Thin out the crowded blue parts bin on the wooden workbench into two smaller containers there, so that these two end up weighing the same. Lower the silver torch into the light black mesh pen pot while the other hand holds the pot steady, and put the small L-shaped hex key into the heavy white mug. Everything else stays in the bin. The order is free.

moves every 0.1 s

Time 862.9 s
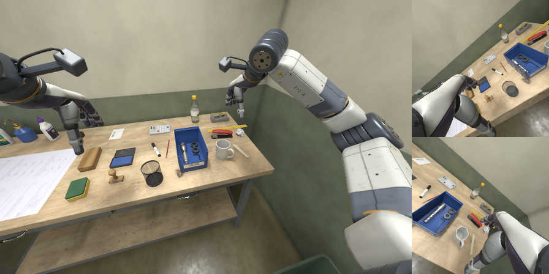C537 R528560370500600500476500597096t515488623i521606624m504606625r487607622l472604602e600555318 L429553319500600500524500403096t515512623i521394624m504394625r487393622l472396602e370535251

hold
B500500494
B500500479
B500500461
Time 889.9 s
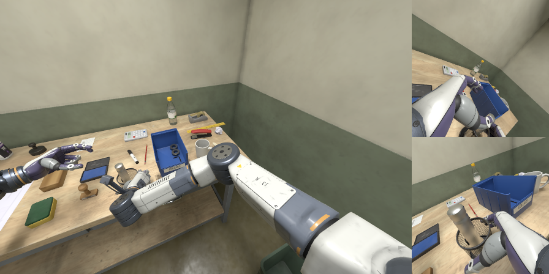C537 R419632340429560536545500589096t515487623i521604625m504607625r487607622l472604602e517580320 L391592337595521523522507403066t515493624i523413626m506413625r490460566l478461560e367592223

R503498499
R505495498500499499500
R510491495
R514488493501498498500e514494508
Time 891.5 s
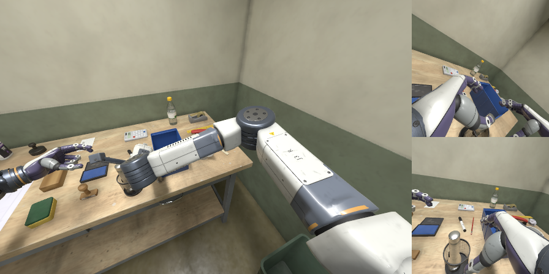C537 R433602342451584523498473596096t515487623i521604625m504607625r487607622l472604602e535555329 L391592337595521523522507403066t515493624i523413626m506413625r490460566l478461560e367592223

R505482516506486485500
R507488519505487485500
R509495523505487486500
R511499527505486485500
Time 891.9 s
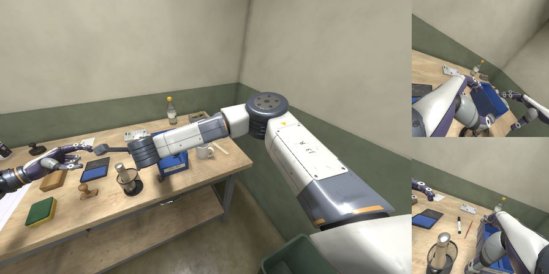C537 R436599349464591521476469592096t515487623i521604625m504607625r487607622l472604602e539546329 L391592337595521523522507403066t515493624i523413626m506413625r490460566l478461560e367592223

R512503528505486485500
R511504529506486485500
R511506529506487485500
R511506529506487485500
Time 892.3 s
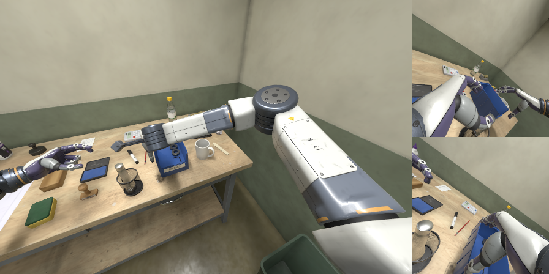C537 R441601360479595523453470583096t515487623i521604625m504607625r487607622l472604602e543542329 L391592337595521523522507403066t515493624i523413626m506413625r490460566l478461560e367592223

R512506528505487485500
R512506528505486485500
R512505529505486485500
R512506529506486486500
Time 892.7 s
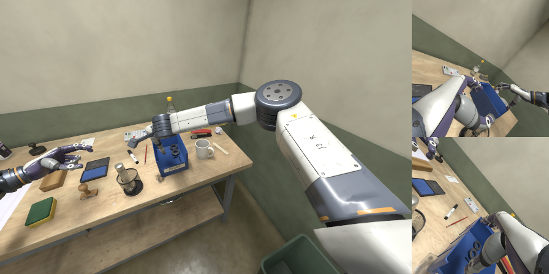C537 R446603371494596526434476571096t515487623i521604625m504607625r487607622l472604602e544539328 L391592337595521523522507403066t515493624i523413626m506413625r490460566l478461560e367592223

R511506529506486486500
R511506528506486485500
R511505527506487485500
R511505526505488486500
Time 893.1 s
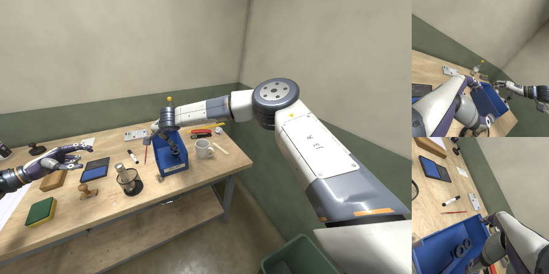C537 R451605382507594534419486556096t515487623i521604625m504607625r487607622l472604602e543538328 L391592337595521523522507403066t515493624i523413626m506413625r490460566l478461560e367592223

R509505523505489488500
R508505519504491490500
R506504513503493493500
R504502509502496496500
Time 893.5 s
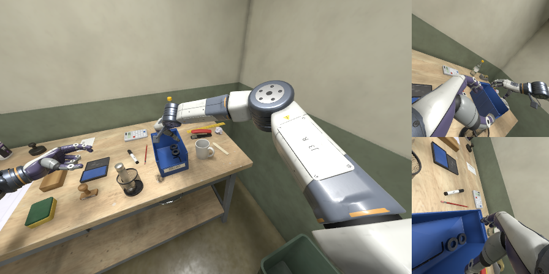C537 R454607389514591539412494546096t515487623i521604625m504607625r487607622l472604602e541539328 L391592337595521523522507403066t515493624i523413626m506413625r490460566l478461560e367592223

R502501504501498498500
hold
hold
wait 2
Ri499501499m500492500r500497500
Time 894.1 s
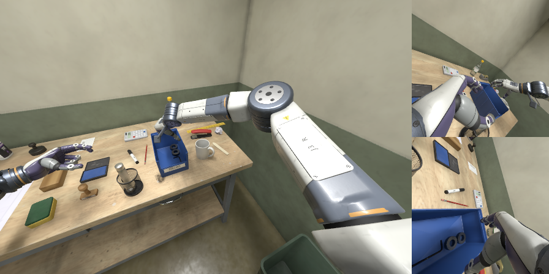C537 R454607390515591540411494545096t515487623i521604625m504606625r487607622l472604602e541540328 L391592337595521523522507403066t515493624i523413626m506413625r490460566l478461560e367592223

Ri497501499m500465493r500475500l501490505
Ri495502499m501443471r501444483l504460505
Rm502448455r502440458l507437484
Rm502471461r503459450l506446457
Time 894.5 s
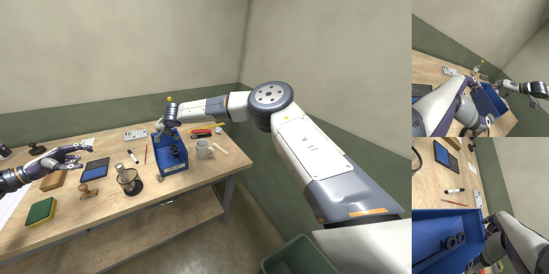C537 R454607390515591540411494545074t515487623i516605624m505547591r489545595l477552600e541540328 L391592337595521523522507403066t515493624i523413626m506413625r490460566l478461560e367592223

Rm501492479r501486463l503473455
Ri499500500m501498493r501498485l500497473
Rm500500495
R500502500t500510502i499494502m500500495r500501496l501501496
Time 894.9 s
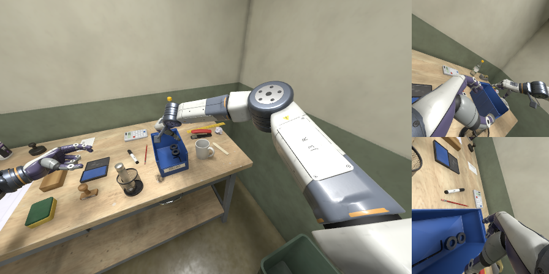C537 R454607390515591540411494545072t515488623i515606624m506543577r490540570l478539562e541540328 L391592337595521523522507403066t515493624i523413626m506413625r490460566l478461560e367592223

R501507501i500489502l501500497
R502515501t500509501i500488501
R503528501t500505500i500496500r500500499
R503538501t500504500i500498500
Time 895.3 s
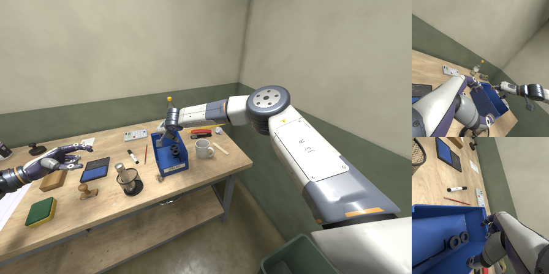C537 R455614390515591540411494545055t515499624i515595625m506543574r490540566l479539560e541542329 L391592337595521523522507403066t515493624i523413626m506413625r490460566l478461560e367592223

R504544502t500504500i500497500r500500499
R503543502t500508501i500490501m500500497r500500497l500500498
R504540502t500503500i500499500m500500501r500500499l500500499
R503537501t500499500m500500501r500500501l500500501
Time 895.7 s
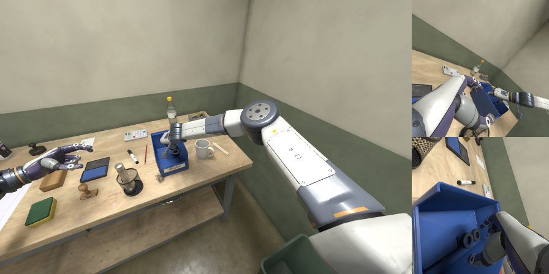C537 R456630391515591540411495545047t515504625i515589626m506543573r490540565l479539558e539552330 L391592337595521523522507403066t515493624i523413626m506413625r490460566l478461560e367592223

R503532501i500505499l500500501
R502529501r500500501
R502524501
R502520501
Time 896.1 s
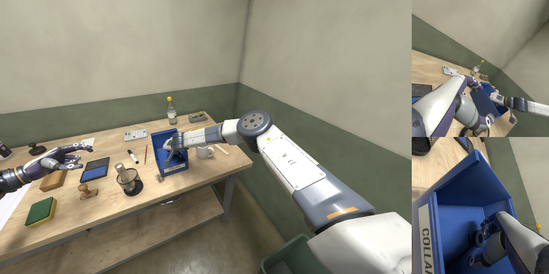C537 R457640391515591540411495546052t515501625i515593625m506543574r490540566l478539560e538559330 L391592337595521523522507403066t515493624i523413626m506413625r490460566l478461560e367592223

R500513500
R499507500499501500500
R497503500498503502500
R495501499496505503500
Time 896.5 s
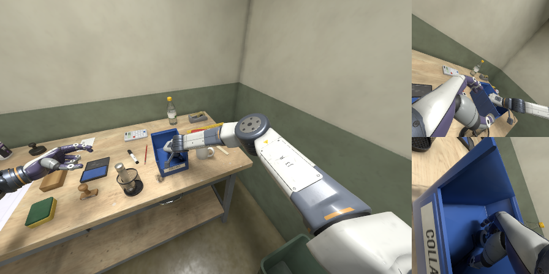C537 R457643391514591538412494548053t514500624i515593625m506543574r490540566l478539560e537562330 L391592337595521523522507403066t515493624i523413626m506413625r490460566l478461560e367592223

R492500499494507505500
R490500499493508505500
R490500500493509506500
R490500500494509506500t503501500
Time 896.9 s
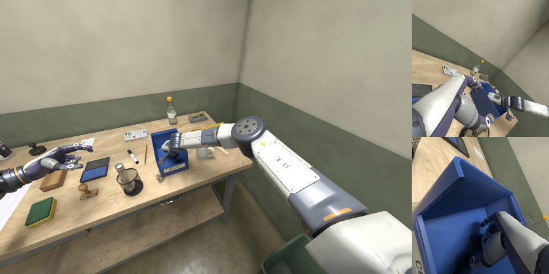C537 R453643391512595528418493557053t513500624i515593625m506543574r490540566l478539560e534563329 L391592337595521523522507403066t515493624i523413626m506413625r490460566l478461560e367592223

R490500500494509506500
R490500499493509506500
R491501499493509506500t503501500
R492501499494508505500
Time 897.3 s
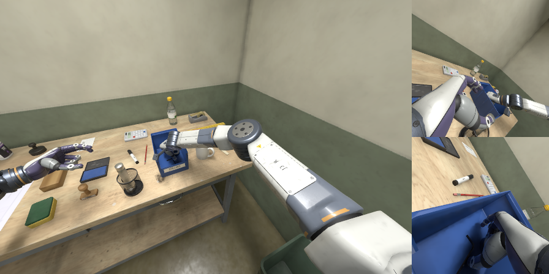C537 R449643390507598518426493567053t514500624i515593625m506543574r490540566l478539560e532565328 L391592337595521523522507403066t515493624i523413626m506413625r490460566l478461560e367592223

R493501500496506504500
R495501500497504503500t503502500
hold
hold
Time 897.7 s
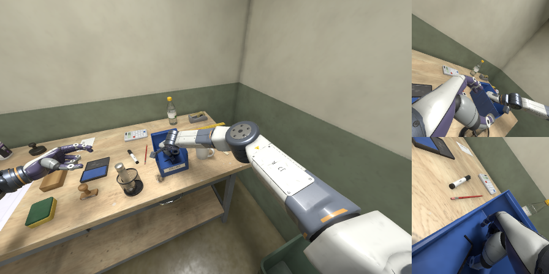C537 R448643390505599514429494571052t515501624i515593625m506543574r490540566l478539560e530567328 L391592337595521523522507403066t515493624i523413626m506413625r490460566l478461560e367592223

hold
R500499501i500497500
R500498502t501508496i500489489
R500496502499500501500t500513488i500487484
R500495500498500502500t499513484i501489484
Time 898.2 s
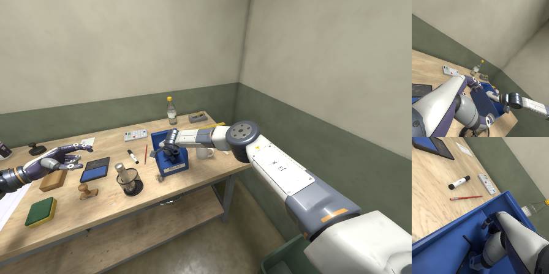C537 R448642390504599514429494570035t516512617i515580613m506543574r490540566l478539560e530566328 L391592337595521523522507403066t515493624i523413626m506413625r490460566l478461560e367592223

R500496496497501503500t499509486i501491491
R501499492496501503500t501510492i502490497
R500501491495501503500t501513497i501489499
R500502491494501503500t500504499i500500499
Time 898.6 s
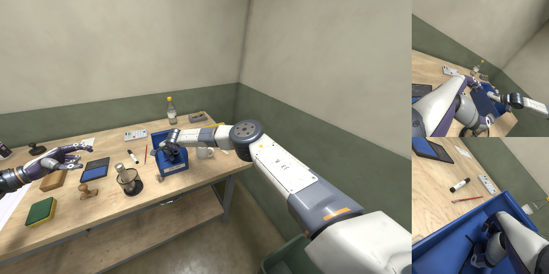C537 R448641387501600508430495572016t517524606i517568608m506543574r490540566l478539560e532566328 L391592337595521523522507403066t515493624i523413626m506413625r490460566l478461560e367592223

R500504492495500503500t500503499i500499499m500500498r500500498l501500498
R501507494497500502500t501503500i501495500m500501500r500500499l501500500
R501509497i501496500m500500501r500500501
R500510499i500496501m500500501r500500501l500500501
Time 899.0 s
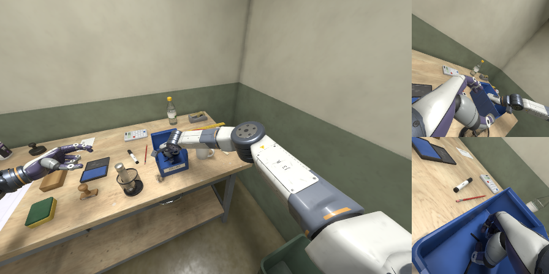C537 R448644385498600504431496572012t518528606i518566607m506544574r490540566l479539559e534567329 L391592337595521523522507403066t515493624i523413626m506413625r490460566l478461560e367592223

R499509500t500502500i500498500
R499509500t500502500
R500508500t499498500
R500507500t500501499i501496499m500500499r500500499l500500499
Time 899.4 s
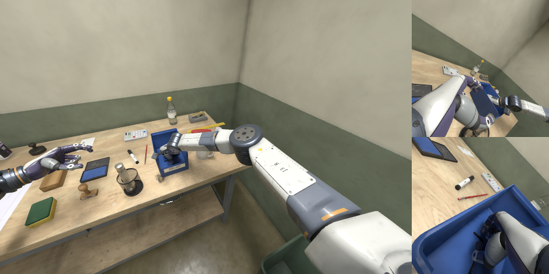C537 R448647385498600504431496572010t517529606i518564608m506544574r490540566l479539559e533570328 L391592337595521523522507403066t515493624i523413626m506413625r490460566l478461560e367592223

R500505500t500500499i500499500m500500499r500501500l501500500
R500504500t500503499i500497499m500500499r500500499l500500499
Rt500502500i499501501m500500501r500500501l500500501
hold
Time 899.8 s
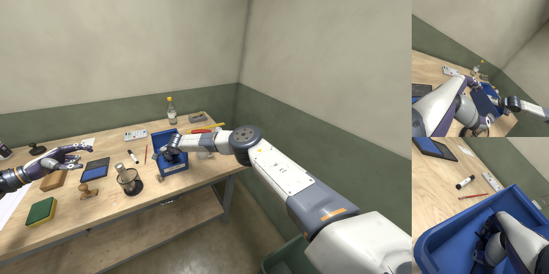C537 R447648385499600504431496572008t517530606i518562608m506543574r490540566l478539559e533570328 L391592337595521523522508403066t515493624i523413626m506413625r490460566l478461560e367592223

Rt500501501
Rt500500501i500501500
hold
Rt500505501i501495500
Ri501495500
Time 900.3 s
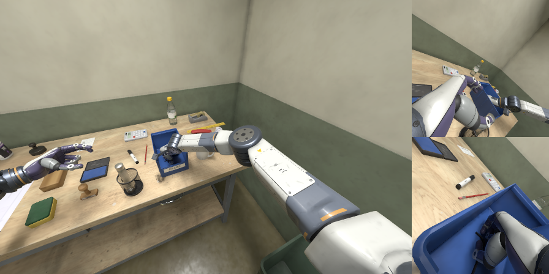C537 R447648385498600505431496572007t518531606i518563608m506543574r490540567l478539560e533571328 L391592337595521523522507403066t515493624i523413626m506413625r490460566l478461560e367592223

hold
Rt500502500i500495500
Ri500495500
hold
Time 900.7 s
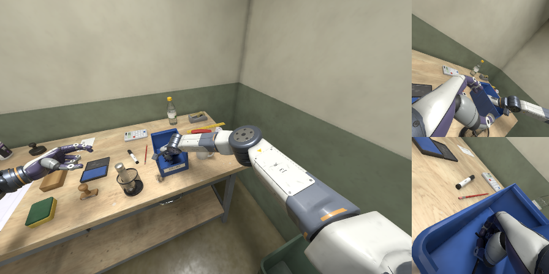C537 R447648385498600505431496572000t518536606i519556608m506543574r490540567l478539560e533570328 L391592337595521523522507403066t515493624i523413626m506413625r490460566l478461560e367592223

Rt500502500i501496500
Ri500496500
Rt500503500
Rt500500499i500499499r500500499l501500499
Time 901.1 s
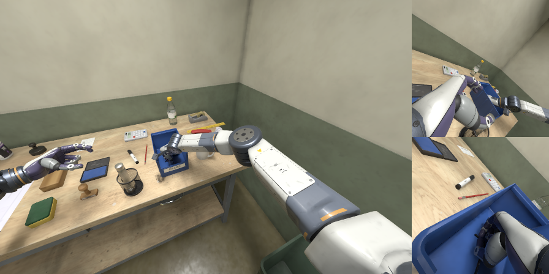C537 R447648385498600505431495572000t517537606i519553608m506543574r490540567l478539560e533571328 L391592337595521523522508403066t515493624i523413626m506413625r490460566l478461560e367592223

Rt501502498i501498498m500500497r500500497l501500497
hold
Rt500503499i500497499m500500497r500500497
Rm500500497r500500497l501500497
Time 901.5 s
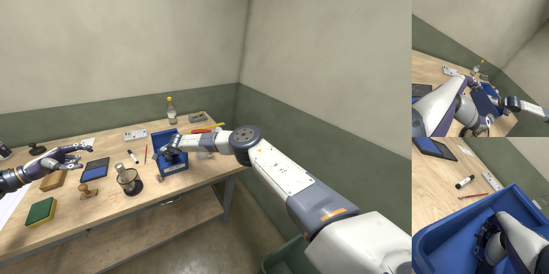C537 R447648385498600505431496572000t518537605i519553607m506543571r490540564l479539557e533571328 L391592337595521523522507403066t515493624i523413626m506413625r490460566l478461560e367592223

hold
Rm500500497r500500497
Rm500500497r500500497l500501498
hold
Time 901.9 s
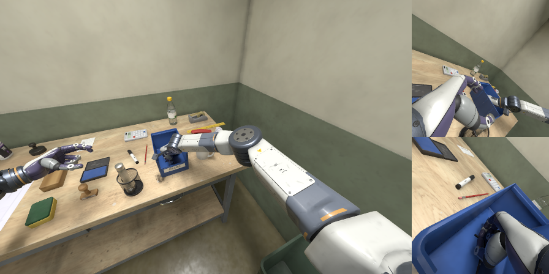C537 R447648385498600505431495572000t517537606i519553607m506544568r490540560l479539554e533571328 L391592337595521523522507403066t515493624i523413626m506413625r490460566l478461560e367592223

R501501500t501505498i501496498m500500497r500501498l500501498
R501499500m500500497r500501498
R501496500i501495498l500501498
R500492501m500501498r499501498
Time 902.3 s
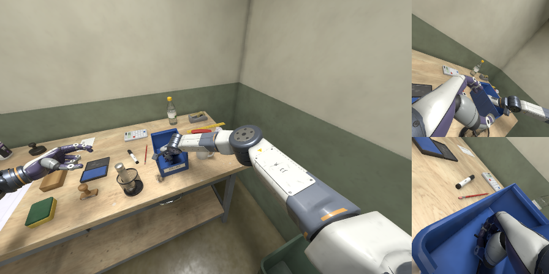C537 R448648385498600504431496572000t518538606i519553607m506544565r490541558l479540552e533570328 L391592337595521523522507403066t515493624i523413626m506413625r490460566l478461560e367592223

R500487501
R500483500
R500477500t501506497m500501499r500502499l500501499
R499470500
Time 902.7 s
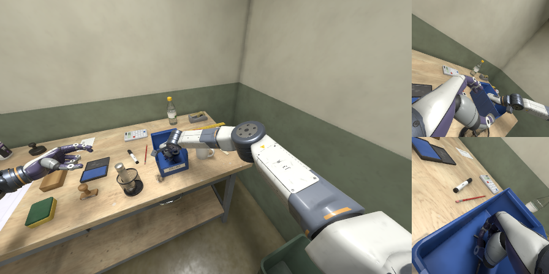C537 R448642385498600505431496572000t518537606i519552608m506545563r490542557l478541551e534566329 L391592337595521523522507403066t515493624i523413626m506413625r490460566l478461560e367592223

R499462500
R499457501
R500453501e506471501
R499451501499500500500
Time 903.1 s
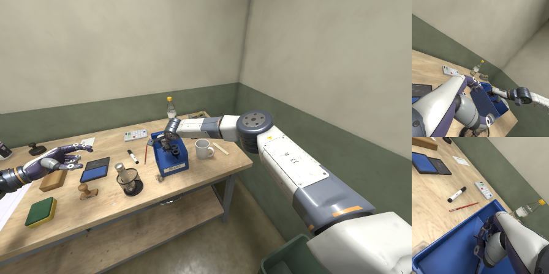C537 R448627385498600505431495572000t518537606i519552608m506545563r490543556l478542550e537557330 L391592337595521523522507403066t515493624i523413626m506413625r490460566l478461560e367592223

R499451501
R499454501
R500461501
R499471501
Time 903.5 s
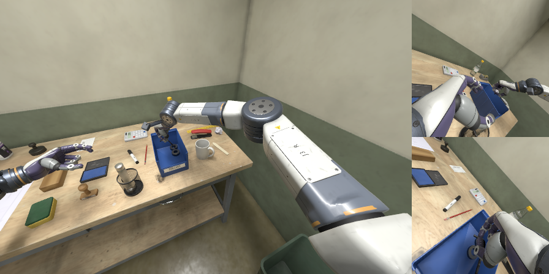C537 R447611385498600504431496572000t518537606i519552608m506545563r490543556l478542550e538548329 L391592337595521523522507403066t515493624i523413626m506413625r490460566l478461560e367592223

R500484501
R500493500
hold
R500500500
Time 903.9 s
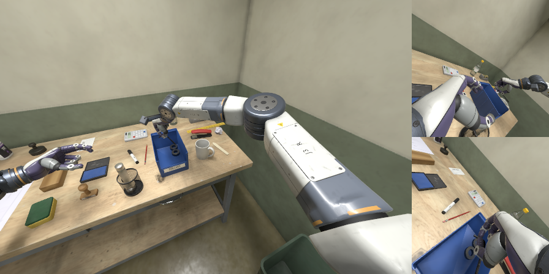C537 R447605386498600504431496572000t518537606i519552608m506545563r490543556l478542550e538546329 L391592337595521523522507403066t515493624i523413626m506413625r490460566l478461560e367592223

hold
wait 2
R504500502501500501500
R509500504503501503500
R517500508505501505500
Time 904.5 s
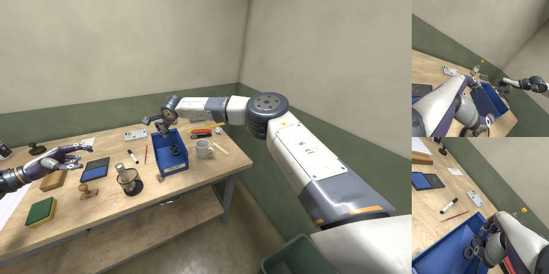C537 R449605387496600506431493572000t518537606i519552608m506545563r490543556l478542550e541546329 L391592337595521523522507403066t515493624i523413626m506413625r490460566l478461560e367592223

R523500510506502508500
R532500515508502510500
R538500517510502512500
R541501518511502513500
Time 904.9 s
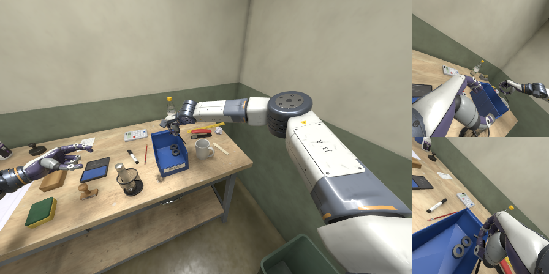C537 R461604393483597518435475572000t518537606i519552608m506545563r490543556l478542550e555546330 L391592337595521523522507403066t515493624i523413626m506413625r490460566l478461560e367592223

R541502517512503514500
R540502517512503515500
R539502517512503515500
R537502517512502514500
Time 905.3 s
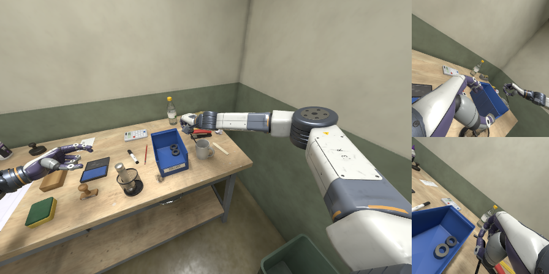C537 R475605400467588533445453569000t518537606i519552608m506545563r490543556l478542550e574555329 L391592337595521523522507403066t515493624i523413626m506413625r490460566l478461560e367592223

R535502516512502513500
R530501514510502511500e530552485
R524501511508502510500
R517501509506502507500e512539488
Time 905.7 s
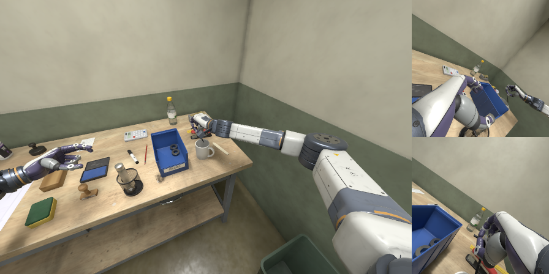C537 R484605404457579543453439564000t518537606i519552608m506545563r490543556l478542550e586573324 L391592337595521523522507403066t515493624i523413626m506413625r490460566l478461560e367592223

R512501506505502505500e507530490
R506501504e503518494
Re501509497
hold
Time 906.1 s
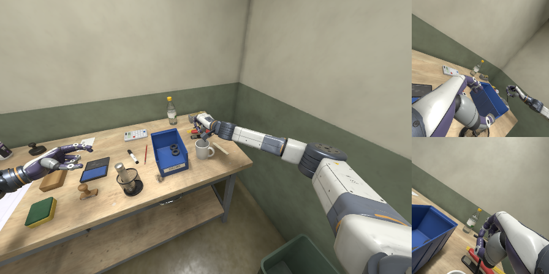C537 R488604406454575548457434562000t518537606i519552608m506545563r490543556l478542550e588581321 L391592337595521523522507403066t515493624i523413626m506413625r490460566l478461560e367592223

hold
hold
R500504500
R500508500
R500516499
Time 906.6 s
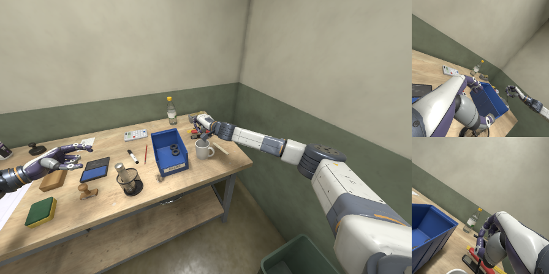C537 R488606406454575547457434562000t518537606i519552608m506545563r490543556l478542550e588582321 L391592337595521523522507403066t515493624i523413626m506413625r490460566l478461560e367592223

R500522498
R502529496
R504530495499500499500e497531488
R506526495497500498500e500519491
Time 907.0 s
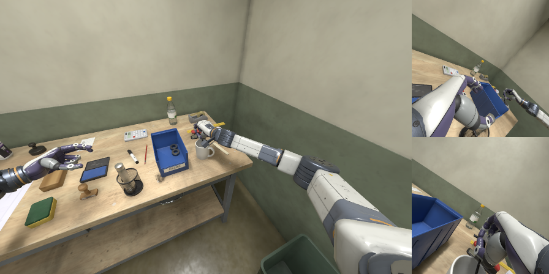C537 R488616405454575547457435562000t518537606i519552608m506545563r490543556l478542550e587593317 L391592337595521523522507403066t515493624i523413626m506413625r490460566l478461560e367592223

R506519494495499497500
R506512494493499496500
R507508494490499495500
R506505495489500494500
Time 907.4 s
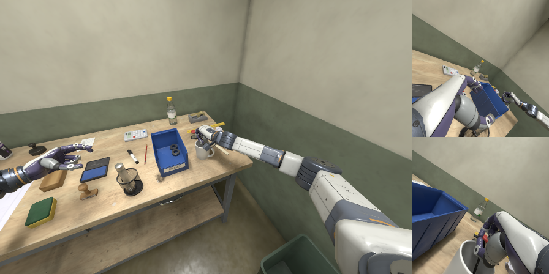C537 R490621403457580541454441566000t518537606i519552608m506545563r490543556l478542550e589590318 L391592337595521523522507403066t515493624i523413626m506413625r490460566l478461560e367592223

R506505496489499494500
R504506497489499494500
R504505498489499494500
R503505498489499494500
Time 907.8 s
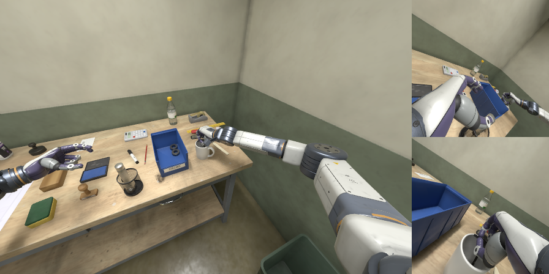C537 R493624401464589527449456574000t518537607i519552608m506545563r490543556l478542550e589580322 L391592337595521523522507403066t515493624i523413626m506413625r490460566l478461560e367592223

R503504498490499494500
R502504499492500495500
R501503499494500497500t500504498i501497499m500499501l500500501
Rm500499502r500500501l500499502
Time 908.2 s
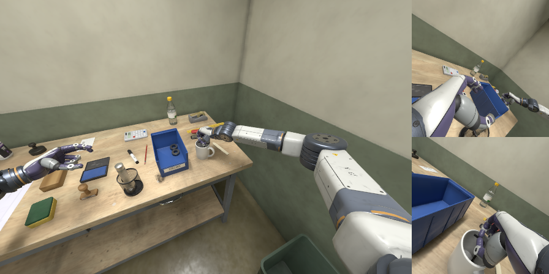C537 R494626400469594517446468578000t518537607i520552607m506545563r490543556l478542551e587573324 L391592337595521523522507403066t515493624i523413626m506413625r490460566l478461560e367592223

Ri500497499r500499502
hold
hold
Rt500503498i500499499
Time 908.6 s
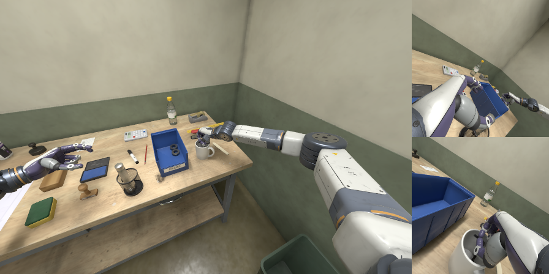C537 R494626400469594516446469578000t518537607i519552608m506544565r490542558l478541552e586573324 L391592337595521523522507403066t515493624i523413626m506413625r490460566l478461560e367592223

Rt501500500i501500500r500501499
Rt500498500i500502500
Rt500495500i500504500
Rt500491501i499512500m500499502r500499502l500500501
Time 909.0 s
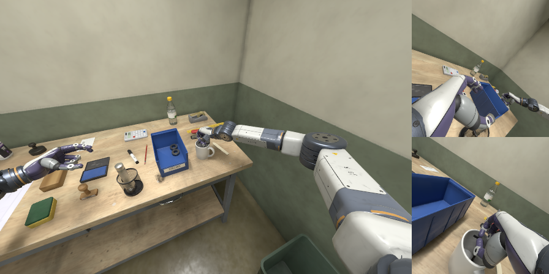C537 R494626400469594516446469578000t518535607i519553608m506544565r490543557l478541552e586573324 L391592337595521523522507403066t515493624i523413626m506413625r490460566l478461560e367592223

Rt500495499i499510500m500499505r500498504l501498503
Rm500500506r500500504l500499503
Ri499502500m500500506r500500504
R500499500m500500505r500501503l500500502
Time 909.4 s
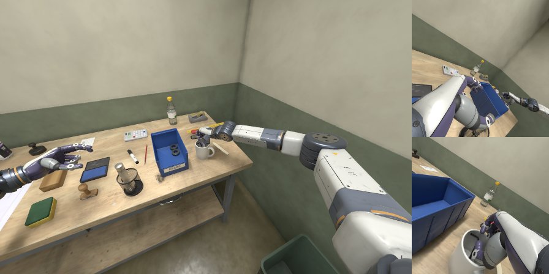C537 R494626400469594516446469578008t518530606i518563608m506544571r490542561l478540555e586573324 L391592337595521523522507403066t515493624i523413626m506413625r490460566l478461560e367592223

R500499501r500500502
R499499501r500500502l501500502
R499499501
R499498500l500500502
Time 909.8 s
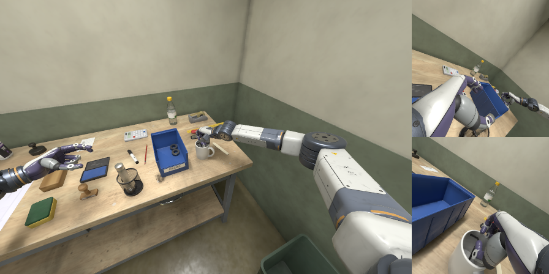C537 R493626400469594516446469578008t518530606i518563608m507543574r490542564l479540557e586573324 L391592337595521523522507403066t515493624i523413626m506413625r490460566l478461560e367592223

R500495500r500499501
R501490499
R502483498l501500501
R504475494r500499501
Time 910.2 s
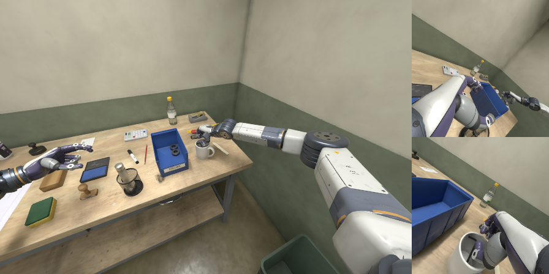C537 R494622400469594516446469578008t518530606i518563608m507543574r490541565l478540559e587571324 L391592337595521523522507403066t515493624i523413626m506413625r490460566l478461560e367592223

R508468489
R513463483
R516460477
R517460475
